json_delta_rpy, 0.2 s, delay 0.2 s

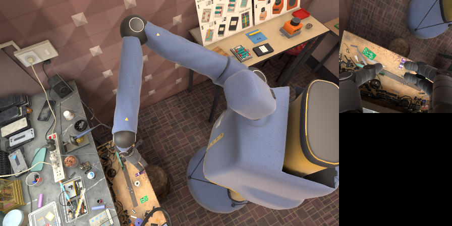R 525 211 777, 0 0 -100, -91 41 0, 51, tips 0 -44 171, 15 28 160, -15 31 160. Base. Camera 205 394 1849, 20 -42 -88, -95 -32 -6

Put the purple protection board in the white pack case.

{"arm": {"position": {"x": -2.4, "y": 5.8, "z": -23.0}, "rotation": {"roll": -0.1, "pitch": 0.2, "yaw": -0.8}, "grip": 0.20, "thumb": {"thumb_x": 0.0, "thumb_y": 3.4, "thumb_z": -0.1}, "middle": {"middle_x": 0.0, "middle_y": -1.6, "middle_z": -0.4}}}
